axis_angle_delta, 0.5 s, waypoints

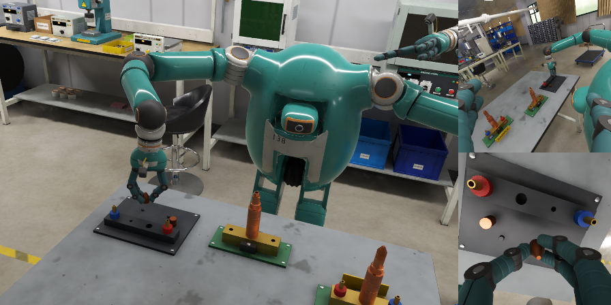R 510 -319 80, 3 -7 -100, 34 -94 8, 8, tips 0 -13 145, 12 11 147, -12 13 147. L 132 240 450, 67 -72 -19, -73 -59 -34, 126, tips 0 75 145, 12 -74 147, -12 -74 147. Base. Camera 1267 120 681, -85 -25 -47, -31 95 6

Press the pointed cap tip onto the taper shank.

right position: -0.2 17.4 8.8; rotation: -0.24 0.61 0.75 0.3; gripper: 0.0; thumb: 0.0 1.6 -0.7; index: 0.0 -1.2 -0.5; middle: 0.0 -1.2 -0.5
left position: 0.0 0.0 0.0
base: 0.0 0.0 0.0
